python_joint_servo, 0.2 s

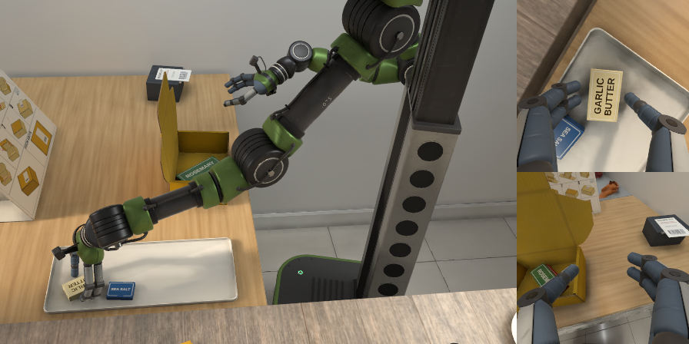R joints -4 -34 131 56 -51 47, 438 -122 170, 88 7 -47, 8 -100 0, 69, tips 0 -44 145, 12 43 147, -12 43 147. L joints 32 36 46 41 -64 81, 676 525 25, 22 20 -95, 68 -73 0, 61, tips 0 40 145, 12 -39 147, -12 -39 147. Torso joints 721. Base. Camera 212 1328 1096, 7 -77 -64, -99 -13 5
right.servo_j([-0.073, -0.591, 2.285, 0.975, -0.898, 0.824])
right.gripper.move(0.069)
right.move_thumb(0.000, -0.044, 0.145)
right.move_index(0.012, 0.043, 0.147)
right.move_middle(-0.012, 0.043, 0.147)
left.servo_j([0.558, 0.634, 0.798, 0.720, -1.109, 1.421])
left.gripper.move(0.061)
left.move_thumb(0.000, 0.040, 0.145)
left.move_index(0.012, -0.039, 0.147)
left.move_middle(-0.012, -0.039, 0.147)
torso.move(0.721)
base.move(0.000, 0.000, 0.000)

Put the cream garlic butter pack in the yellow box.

right.servo_j([-0.075, -0.590, 2.285, 0.973, -0.898, 0.826])
right.gripper.move(0.070)
left.servo_j([0.559, 0.634, 0.792, 0.724, -1.106, 1.417])
left.gripper.move(0.054)
left.move_thumb(0.000, 0.035, 0.145)
left.move_index(0.012, -0.035, 0.147)
left.move_middle(-0.012, -0.034, 0.147)
